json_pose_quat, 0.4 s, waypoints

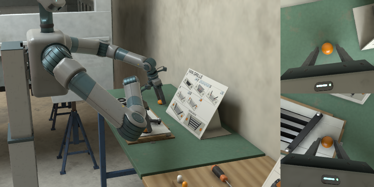R 502 -169 44, 31 6 -95, 17 -98 0, 61. L 755 276 13, 33 0 -94, 0 -100 0, 75. Base. Camera -61 -1851 816, 29 90 -32, 95 -30 -1
{"right": {"position": [0.502, -0.169, 0.044], "rotation": [0.014, -0.983, -0.086, -0.160], "gripper": 0.061}, "left": {"position": [0.755, 0.276, 0.013], "rotation": [0.000, 0.986, 0.000, 0.167], "gripper": 0.075}, "base": [0.000, 0.000, 0.000]}

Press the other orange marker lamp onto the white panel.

{"left": {"position": [0.755, 0.275, 0.013], "gripper": 0.040}}
